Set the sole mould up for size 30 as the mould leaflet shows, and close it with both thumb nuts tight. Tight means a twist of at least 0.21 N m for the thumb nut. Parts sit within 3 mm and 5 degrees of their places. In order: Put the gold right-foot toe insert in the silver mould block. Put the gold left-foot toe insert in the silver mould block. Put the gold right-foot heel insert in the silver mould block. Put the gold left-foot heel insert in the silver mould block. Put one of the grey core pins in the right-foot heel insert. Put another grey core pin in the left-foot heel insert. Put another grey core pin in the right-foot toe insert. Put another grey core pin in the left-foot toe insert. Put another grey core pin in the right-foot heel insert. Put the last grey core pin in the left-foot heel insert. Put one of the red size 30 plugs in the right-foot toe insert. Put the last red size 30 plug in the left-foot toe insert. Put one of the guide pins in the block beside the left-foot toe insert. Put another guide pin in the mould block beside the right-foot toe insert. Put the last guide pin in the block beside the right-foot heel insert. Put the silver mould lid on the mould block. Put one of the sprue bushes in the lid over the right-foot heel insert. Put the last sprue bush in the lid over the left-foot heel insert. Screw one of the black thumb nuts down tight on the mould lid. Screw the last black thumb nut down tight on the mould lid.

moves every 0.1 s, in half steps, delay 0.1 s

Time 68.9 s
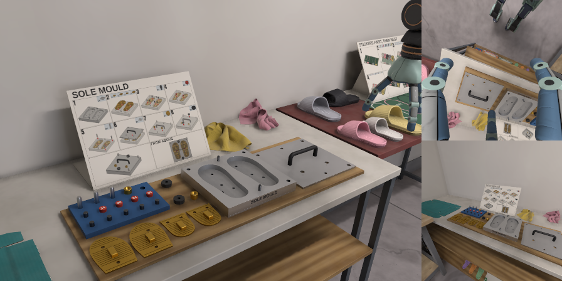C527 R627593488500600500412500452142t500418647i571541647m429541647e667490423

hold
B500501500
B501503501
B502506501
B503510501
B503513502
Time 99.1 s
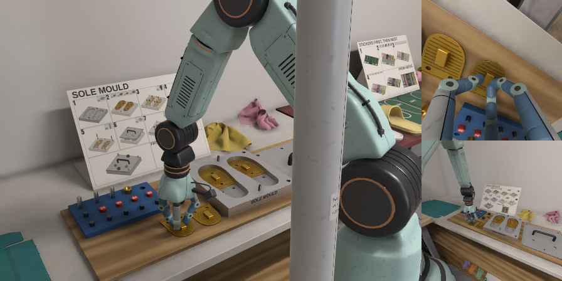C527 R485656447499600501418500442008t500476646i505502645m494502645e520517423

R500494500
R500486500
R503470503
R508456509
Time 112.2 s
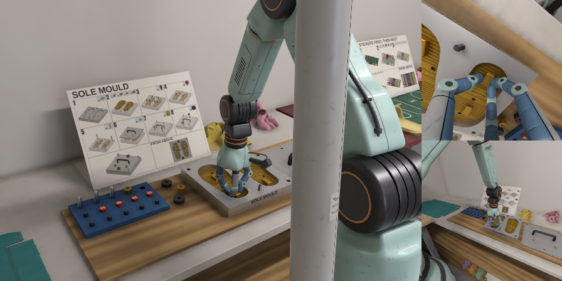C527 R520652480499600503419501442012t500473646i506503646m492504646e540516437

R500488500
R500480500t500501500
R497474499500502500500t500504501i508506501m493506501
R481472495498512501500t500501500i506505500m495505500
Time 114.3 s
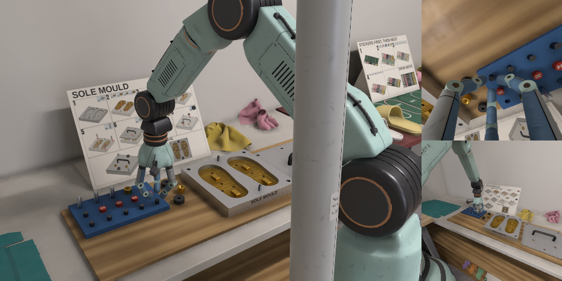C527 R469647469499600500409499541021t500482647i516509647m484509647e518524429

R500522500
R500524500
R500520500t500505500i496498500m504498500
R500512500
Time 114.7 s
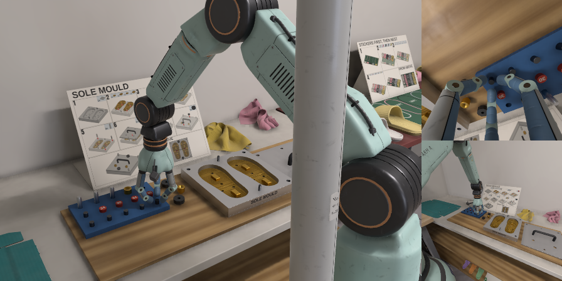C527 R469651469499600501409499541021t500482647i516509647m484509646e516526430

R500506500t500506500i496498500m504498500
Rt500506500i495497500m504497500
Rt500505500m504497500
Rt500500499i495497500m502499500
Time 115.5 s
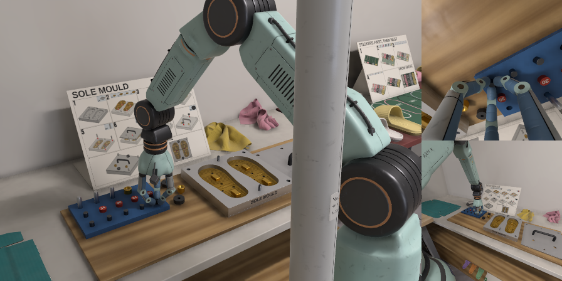C527 R469652469499600501409499541008t500489647i510506647m489506647e516527430

R500480500i490494494m511493494
R503474501
R517470508
R536470517499502498500
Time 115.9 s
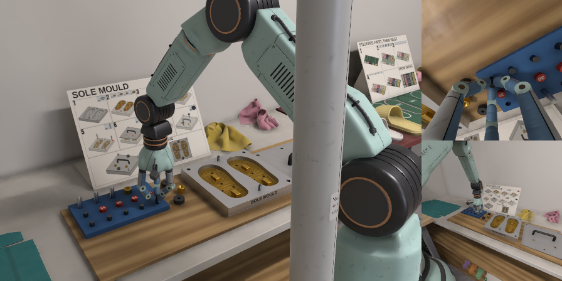C527 R470648469499600501409499541007t500490646i510506646m490506646e517525429

R559476531
R581484541
R591490546
R594496547
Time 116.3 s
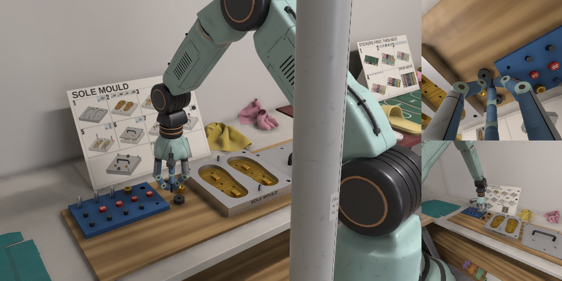C527 R482643475499600501409499542007t500490646i510506646m490506646e524520430

R591498546
R593500545
R593500545
R594500547
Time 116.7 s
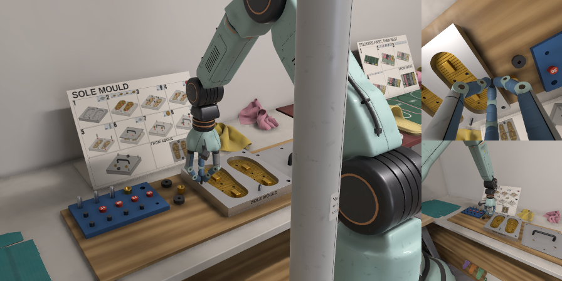C527 R502643485499600501409499542007t500490646i510506646m490506646e534517435

R592500547
R591500546
R591500546
R591502546
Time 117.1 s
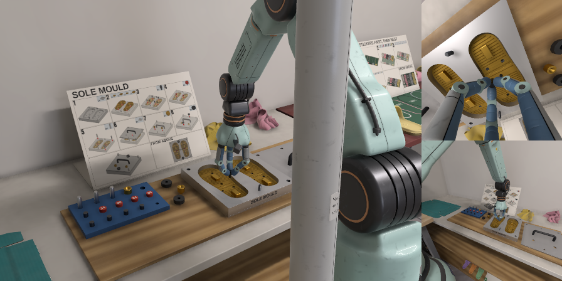C527 R522643495499600501409499542007t500490646i510506646m490506646e543517440

R589506544
R581508541
R561512530
R538514516
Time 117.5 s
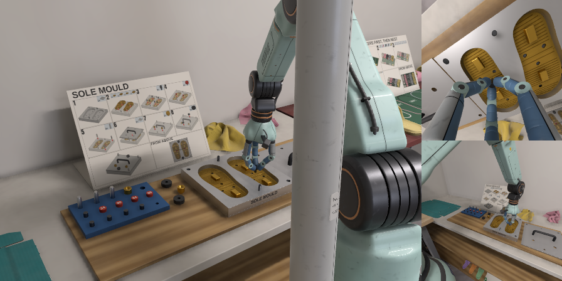C527 R541644505499600501409499542007t500490646i510506646m490506646e552519445

R517510508
hold
hold
hold
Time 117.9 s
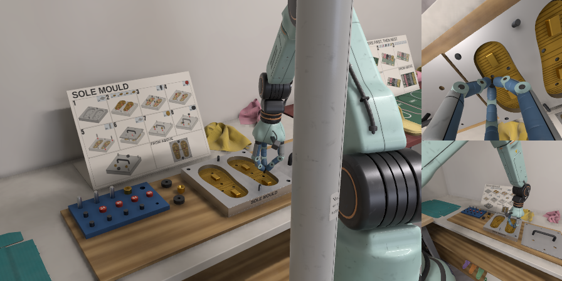C527 R546646508500600501409499542007t500490646i510506646m490506646e555521448

R499506498
R498512501
R498514501
R500512500
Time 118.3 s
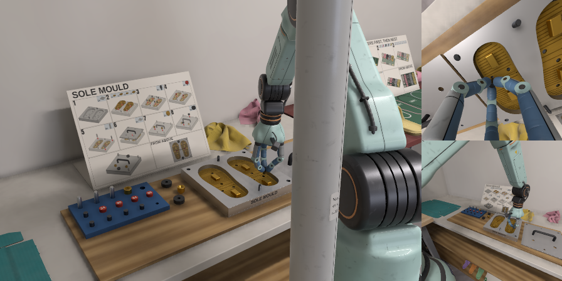C527 R546647508500600501409500542007t500490646i510506646m490506646e554522448

R500510500
R500510500
R500512500
R500512500
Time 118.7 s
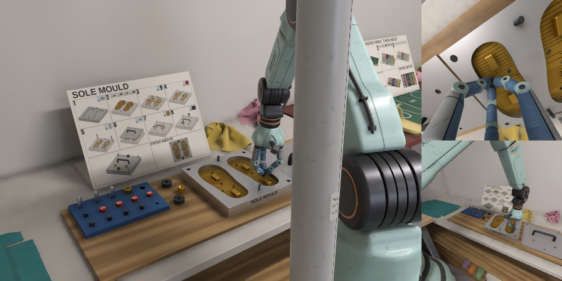C527 R546650508500600501409500542007t500490646i510506646m490506646e554523449

hold
R500502500
hold
hold
R500500500500502500500t500504498i495497497m506496497
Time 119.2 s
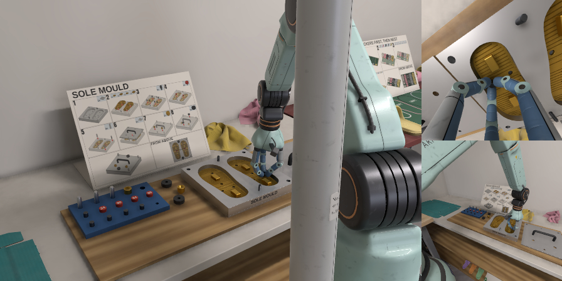C527 R546651508500600501409500542007t500490646i510506646m490506646e554524450

R500500500500504500500t500499500i499500500m501500500
R500498500500500500500t500498500i502501500m498501500
R500498500500496500500t500496500i504502500m496502500
R500496500t500496500
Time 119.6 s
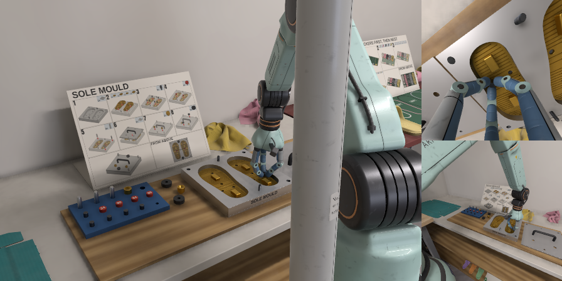C527 R546651508500600501410500543010t500488647i511507647m488507647e554524450

R500492500t500496500
R500482500
R497476497t500497500i502501500m498501500
R480476489
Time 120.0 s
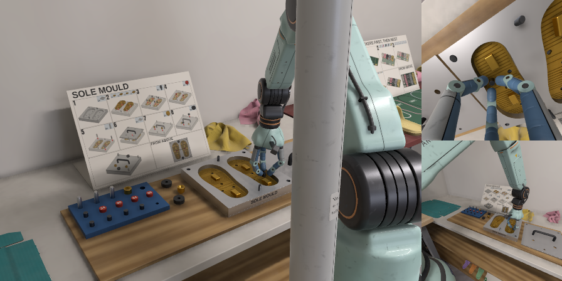C527 R546649508500600501409500541017t500484647i514508646m485508647e554523449

R461480480
R438484468
R419490459
R410496454
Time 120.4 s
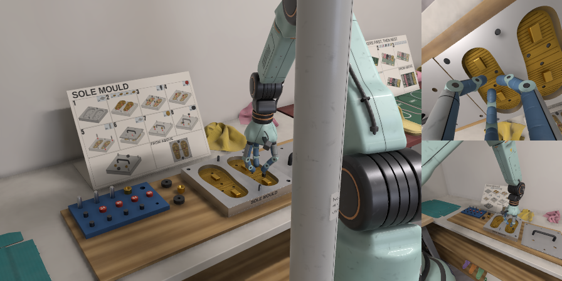C527 R538645503500600501409499541021t500481647i516509646m484509647e551519444

R409498454
R408500453
R410500452
R410500454
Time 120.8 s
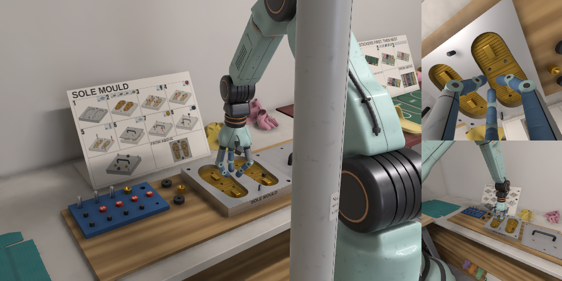C527 R518644493500600501409500541021t500481647i516509646m484509647e541517439

R408500453
R410500452
R410500454499500503500
R410500454
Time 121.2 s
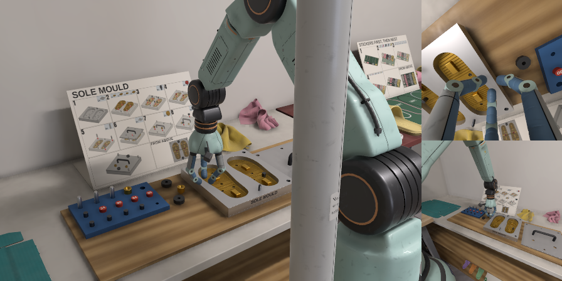C527 R499644483500600501409500542021t500481647i516509646m484509647e532518434

R410500454
R410502454
R410502454
R413506455
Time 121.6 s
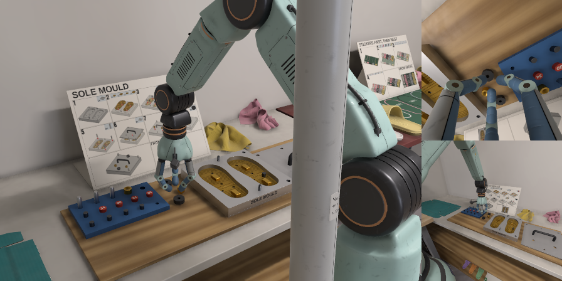C527 R479644472500600501409499542021t500481647i516509646m484509647e523520429

R419508459
R441512469
R463514481
R483510492
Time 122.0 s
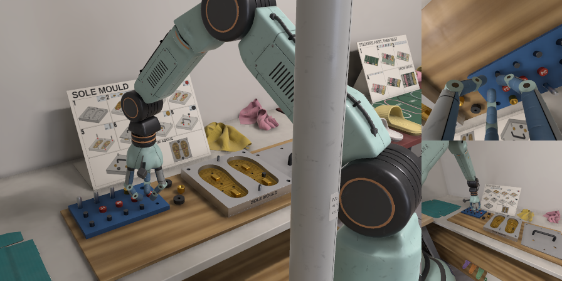C527 R462646464500600501409499542021t500481647i516509646m484509647e514524426

R495504498
hold
hold
R501510502
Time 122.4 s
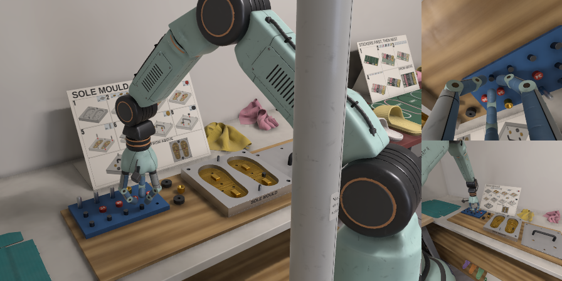C527 R460647462499600501409499542021t500481647i516509646m484509647e513526426

R501520502
R499524503
R500520500t500505500i496498500m505497500
R500512500
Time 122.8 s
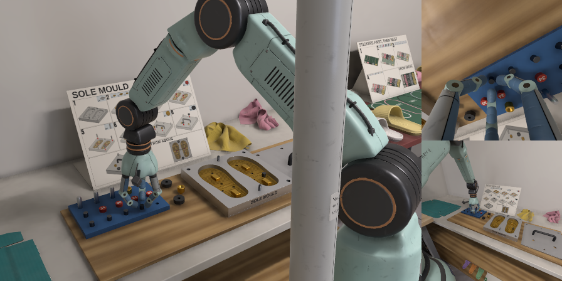C527 R460650463499600501409499542021t500481647i516509646m484509647e512528427

R500506500t500506500i496498500
Rt500506500i496498500m505497500
Rt500505500i496498500m505497500
Rt500500499i496497500m501500500
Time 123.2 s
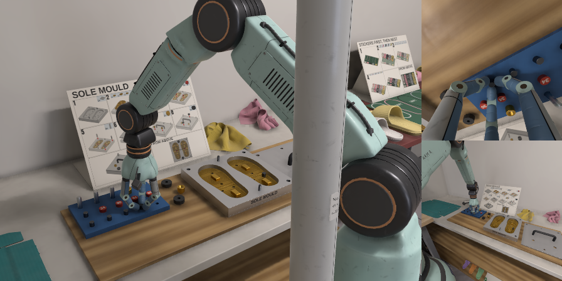C527 R460652463499600501409499542010t500488647i512507647m489506647e511529427

Rt500504498i496498498m504498497
Rt500508496i492495495m508495494
R500496500t500509496i491495494m510494494
R500488500t500507497i493496496m508495496
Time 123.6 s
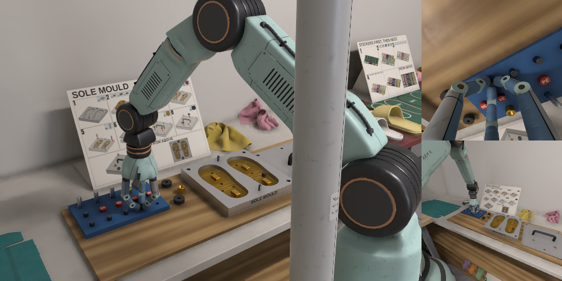C527 R460652463499600501409499542008t500488647i510506647m490506647e511529427

R500480500i493496496m508495496
R503474501
R519468509m509495495
R541468519t500507496i493495495
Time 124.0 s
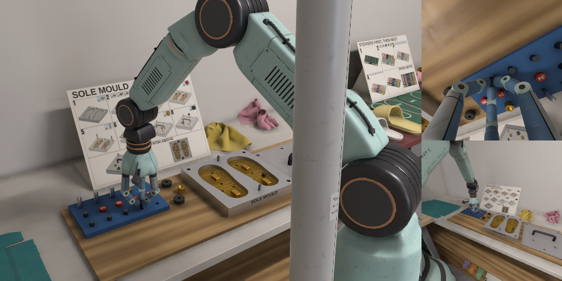C527 R460648463499600501409499542007t500489647i510506646m490506647e512526426

R567474530i492495495m509494495
R589484540
R598492545
R600496546t500508496
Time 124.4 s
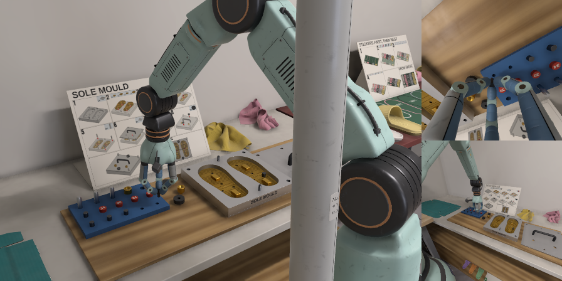C527 R474643469499600501409499541007t500489646i510506646m490506647e521520428

R600498544i491495495m510494494
R600500544i491494495m510493494
R600500546t500509496i490494494m511493493
R600502544
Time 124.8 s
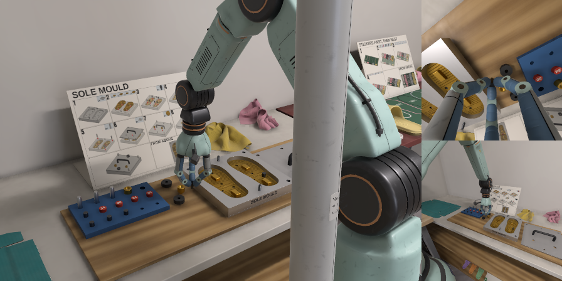C527 R496643479499600501409498541007t500489646i510506646m490506646e532516432

R597504543
R591508539
R567512530
R544516520
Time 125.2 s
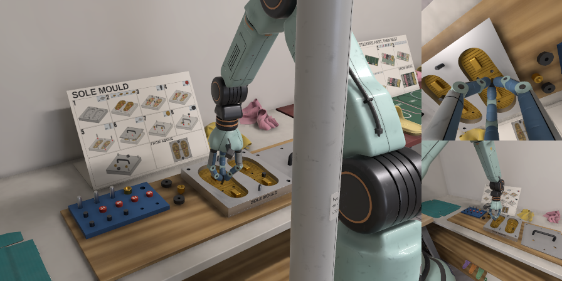C527 R517644488499600500409499541007t500489647i510506646m490506646e541515437

R519510509
hold
R500500500
hold
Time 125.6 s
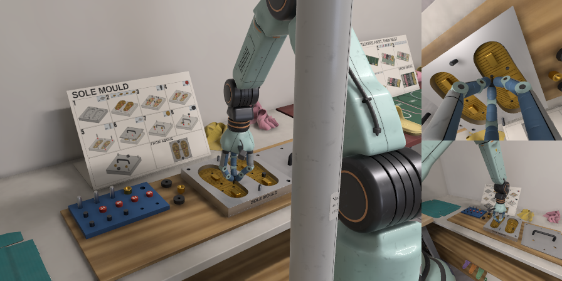C527 R522646491499600500409499541007t500489647i510506646m490506646e543516439

hold
hold
R498506501498500496500
R498512501498500494500
R499514503
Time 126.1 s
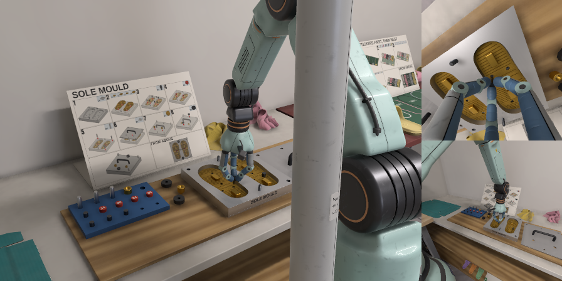C527 R522646491500600500409500542007t500489647i510506646m490506646e543517440

R500512500499500498500
R502510499
R500510500
R500512500
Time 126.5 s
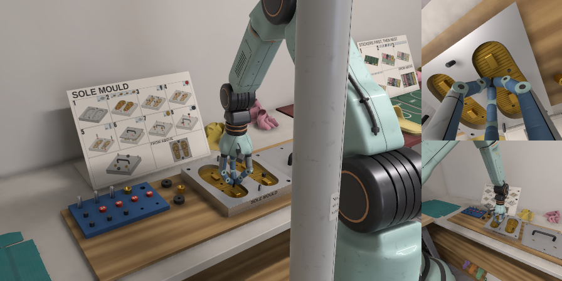C527 R522649491502600499409502541007t500489647i510506646m490506646e541519441

R500512500
hold
R500502500m510493494
hold
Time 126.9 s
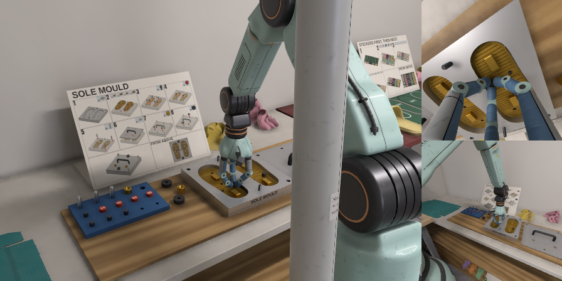C527 R522651491502600499409502541007t500489647i510506646m490506646e541520442

hold
R500500500500502500500t500505498i495497497m505496497
R500500500500504500500t500501500i499500500m501500500
Rt500498500i502501500m498501500
R500498500498498501500t500496500i504502500m497502500
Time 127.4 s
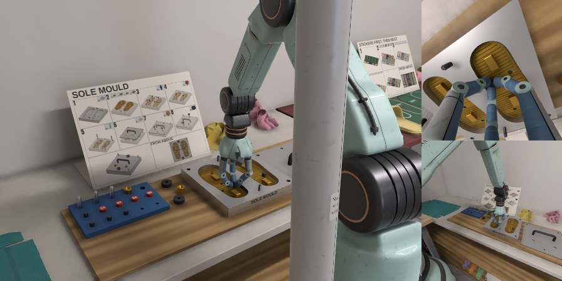C527 R522651491502600499410502543008t500488647i511506646m490506647e541520442

R500494500498496501500t500496499m496502499
R500490500500498500500
R500484500t500497500i501500500m498501500
R497478499t500496500i501501500m498501500
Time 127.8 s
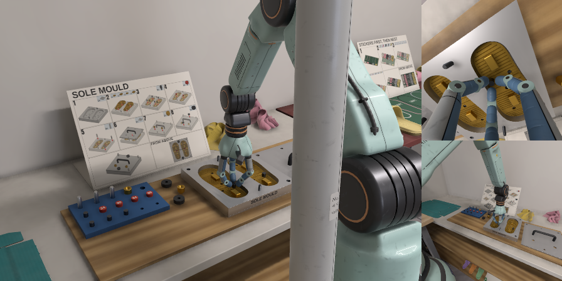C527 R522650491502600499409502541016t500485646i514508646m486508646e541520442

R480476489500496500500t500497500i501501500
R456478480500490500500
R431486467500484500500
R412492457501482502500i501500500
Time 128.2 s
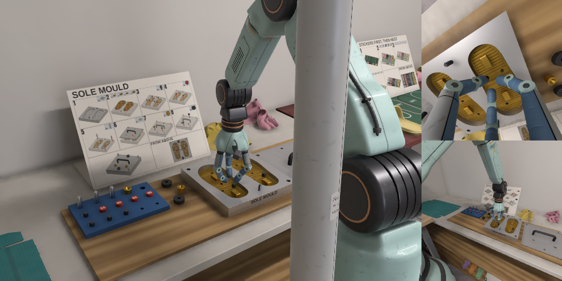C527 R518645489502600499408502538020t500481646i515509646m484509646e540517438

R403496452501480502500
R403498452501480502500
R404500454501480502500
R403500452499480503500
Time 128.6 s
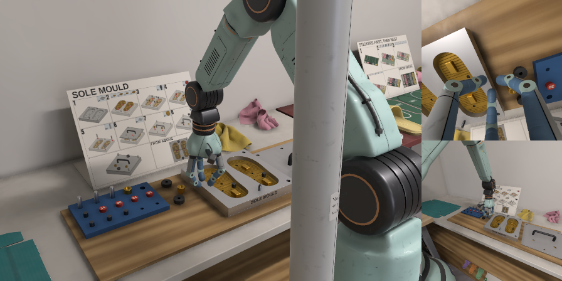C527 R498644479501600500403501524021t500481646i516509646m484509646e531517433

R403500452499478503500
R403502452501480502500
R404502454501480502500
R401502453499480503500
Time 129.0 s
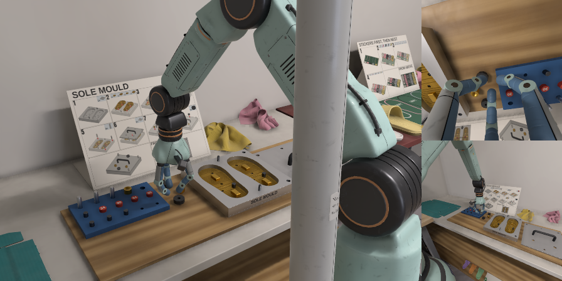C527 R477644469501600501400501509021t500481646i516509646m484509646e521520428

R407504455499480503500
R414508457501482502500
R434512468501486502500
R459516481501490502500
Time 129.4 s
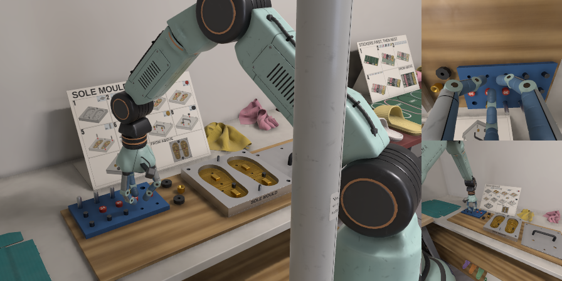C527 R456645459500600501400500495021t500481646i516509646m484509646e511525423

R482510493
R495504498
hold
hold
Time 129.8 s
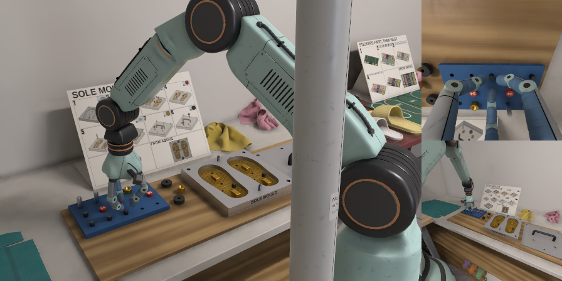C527 R451647456499600501400500490021t500481646i516509646m484509646e508528422

R500510500498500501500
R500520500
R500524500
R502520499t500504500i496498500m503498500
